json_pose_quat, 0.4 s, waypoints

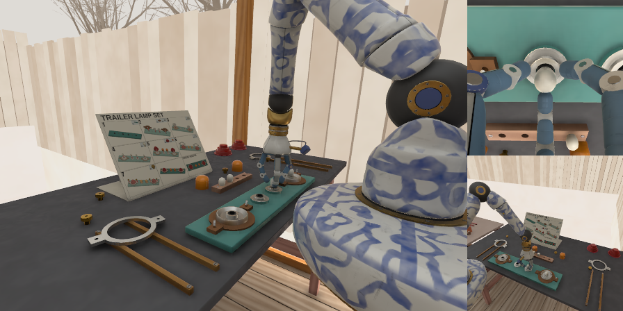R 398 -225 59, 0 -1 -100, 50 86 0, 35, tips 0 -26 147, 22 13 147, -22 13 146. Base. Camera 92 486 319, 53 -81 -23, -83 -56 3
{"arm": {"position": [0.398, -0.225, 0.059], "rotation": [0.003, 0.261, 0.965, -0.003], "gripper": 0.035, "thumb": [0.000, -0.026, 0.147], "index": [0.022, 0.013, 0.147], "middle": [-0.022, 0.013, 0.146]}, "base": [0.000, 0.000, 0.000]}

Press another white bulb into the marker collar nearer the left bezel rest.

{"arm": {"position": [0.410, -0.224, 0.096], "rotation": [-0.001, 0.252, 0.968, -0.001], "index": [0.022, 0.013, 0.146], "middle": [-0.021, 0.012, 0.146]}}
